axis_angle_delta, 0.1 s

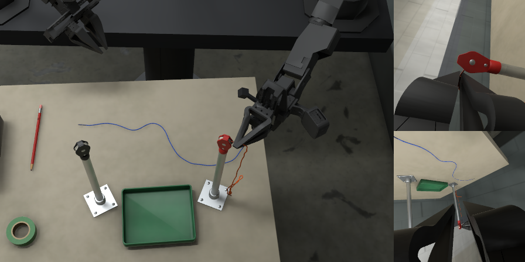R 327 -143 183, 56 68 -48, -79 61 -5, 14. L 617 141 301, 81 -59 2, 4 2 -100, 1. Camera 1031 22 1178, -45 4 -89, 1 100 4

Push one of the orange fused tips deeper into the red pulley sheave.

right position: 0.0 0.0 0.0; rotation: -0.69 0.71 -0.15 0.1
left position: 0.0 0.0 0.0; gripper: 0.0
